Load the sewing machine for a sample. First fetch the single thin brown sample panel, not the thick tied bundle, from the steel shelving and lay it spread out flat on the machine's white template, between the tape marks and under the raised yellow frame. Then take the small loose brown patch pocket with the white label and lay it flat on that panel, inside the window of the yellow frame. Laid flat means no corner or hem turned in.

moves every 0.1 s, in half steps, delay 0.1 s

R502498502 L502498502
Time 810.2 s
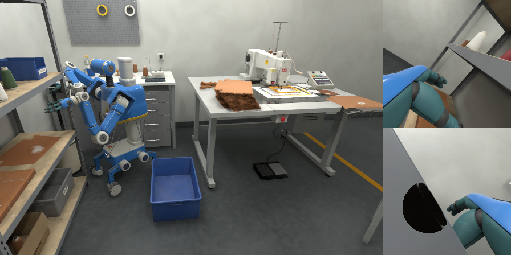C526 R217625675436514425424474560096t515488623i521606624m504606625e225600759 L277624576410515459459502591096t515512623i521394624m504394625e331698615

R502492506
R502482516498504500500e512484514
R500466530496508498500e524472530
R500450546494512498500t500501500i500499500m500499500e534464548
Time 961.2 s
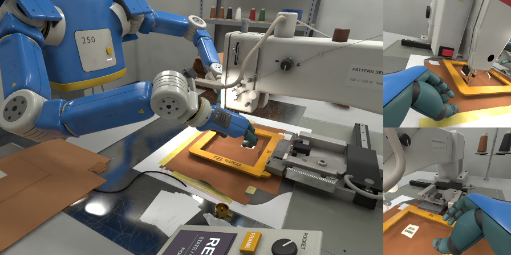C527 R529575387528574561591500459040t515519624i521574625m504574625e413561378 L531592461463557426411501545015t515468625i521439626m504438626e502530578

L498502514m500501500
L499504511
hold
hold
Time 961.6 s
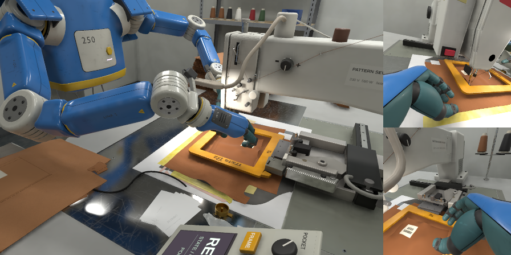C527 R529575387528574561591500459040t515519624i521574625m504574625e413561378 L531592463464557426411501545015t515468625i521439626m504438626e501530579

hold
R493496495i500501500m500501500 L498496504
R485492491t500497500i500503500m500503500 L497488502t500501500i500498500m499500499
R468486482i500503500 L495476504
R450482476498502501500t500494500i500506500m500506500 L490464503t500505500i500495500m500496500
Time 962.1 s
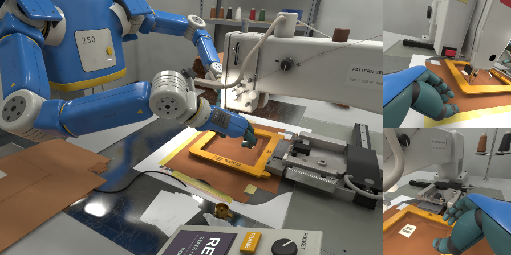C527 R528575386528574561591500458043t515518624i521576626m504576625e411561377 L531591463463557427411500545015t515468625i521438626m504438625e501528580

R422478472497504502500t500494500i500506500m500505500 L481460515503502498500t500506500i500494500m501494501
R402474473496506501500i500505500m500505500 L472460522i500496500
R389472476494508502500t500493500i500506500m500506500 L468460530506504498500t500508500i500492500m500492500
R386472478494508502500t500495500 L465462530504504499500t500504500i500496500m500496500
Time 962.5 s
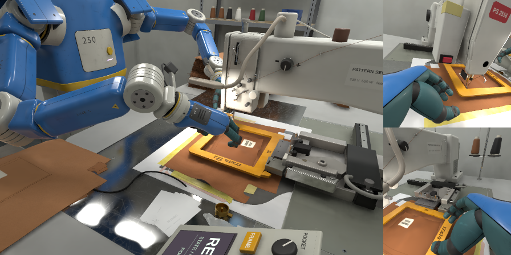C527 R513571381529576558590500455055t515512624i521582626m504582625e395562372 L528585466463559428411500545026t515474625i521433626m504433626e500519583

R386472485495508504500t500491500i500509500m500509500 L468458530505504496500t500512500i500488500m500487500
R385476494495508504500t500496500i500504500m500505500 L466460532505504496500t500503500i500497500m500497500
R386478504495510504500t500489500i500511500m500511500 L465454533508506497500t500514500i500487500m500487500
R385480512495510504500t500495500i500504500m500504500 L462452533508506497500t500503500i500498500m500498500
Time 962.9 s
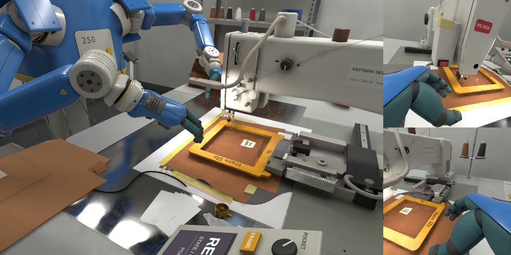C527 R491566379531579553587499450070t515504624i521590626m504590625e374560369 L522577473463562431412500548044t515482625i521424626m504423626e495508588

R388482520495508504500t500487500i500510500m500513500 L464450531508506497500t500514499i500486499m500486499
R395484522495508504500t500495500i500505500m500505500 L466454532506506498500t500503499i500498499m500497499
R418488519497506502500t500491499i500510499m500510500 L474462525504506499500t500514500i500486500m500487500
R443490515497504502500 L481474518503504498500t500520499i500481499m500480500
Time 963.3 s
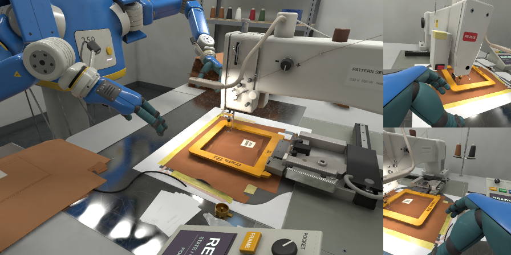C527 R470563382533581548583499444092t515493624i521600626m504601625e355557372 L515568479462566435414500551064t515492624i521414625m504414625e489496591

R471494508t500495499 Lt500518499
L497496502t500511498i500490498
hold
hold
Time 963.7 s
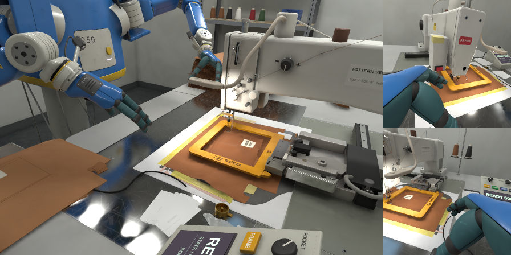C527 R465563384533582547582499443096t515488623i521605624m504606625e351557373 L513566480462567436415500552096t515511623i521395624m504394625e488493591

hold
hold
hold
hold
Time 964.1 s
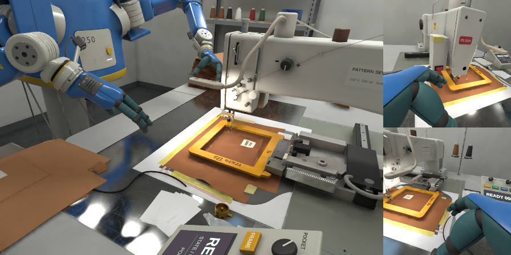C527 R465563384533582547583499444096t515488623i521605624m504606625e351557373 L513566480462567437415500552096t515512623i521395624m504394625e488493591

R498498501
hold
hold
hold
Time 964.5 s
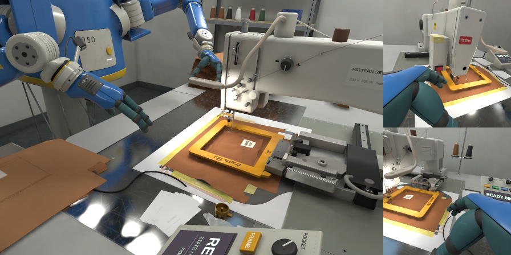C527 R465563384533582547583499444096t515488623i521605624m504606625e351557373 L514567480462567437415500552096t515512623i521395624m504394625e488493591

hold
hold
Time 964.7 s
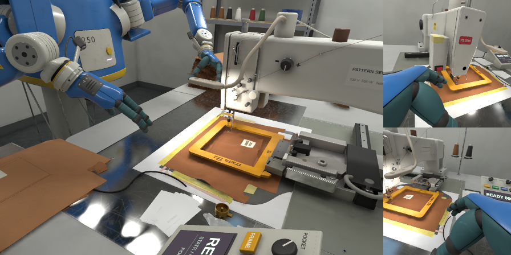C527 R465563384533582547583499444096t515488623i521605624m504606625e351557373 L514566480462567437415500552096t515512623i521395624m504394625e488493591

hold
hold
hold
hold
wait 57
done
